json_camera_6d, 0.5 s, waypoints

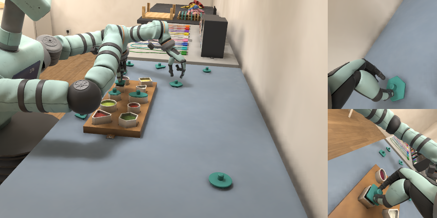R -165 -117 1152, -5 91 42, 13 -41 90, 3, tips 13 28 104, 13 50 105, 5 37 58. L 55 -146 1301, -5 90 42, -91 -21 35, 17, tips 12 -19 105, 12 -60 105, 6 -37 62. Base. Camera 463, 5 -91 -42
{"right": {"position": [-0.165, -0.117, 1.152], "rotation": [-0.991, -0.098, 0.095, 0.127, -0.412, 0.902], "gripper": 0.003, "thumb": [0.013, 0.028, 0.104], "index": [0.013, 0.050, 0.105], "middle": [0.005, 0.037, 0.058]}, "left": {"position": [0.055, -0.146, 1.301], "rotation": [-0.406, 0.369, -0.836, -0.913, -0.212, 0.349], "gripper": 0.017, "thumb": [0.012, -0.019, 0.105], "index": [0.012, -0.060, 0.105], "middle": [0.006, -0.037, 0.062]}, "base": [0.000, 0.000, 0.000]}

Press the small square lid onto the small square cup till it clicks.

{"right": {"position": [-0.165, -0.109, 1.156], "rotation": [-0.990, -0.103, 0.095, 0.129, -0.415, 0.901], "gripper": 0.000, "thumb": [0.013, 0.032, 0.103], "index": [0.013, 0.047, 0.104], "middle": [0.005, 0.037, 0.057]}, "left": {"position": [0.055, -0.146, 1.301], "rotation": [-0.406, 0.369, -0.836, -0.913, -0.213, 0.349], "gripper": 0.016, "thumb": [0.012, -0.019, 0.105], "index": [0.012, -0.060, 0.105], "middle": [0.005, -0.037, 0.062]}, "base": [0.000, 0.000, 0.000]}
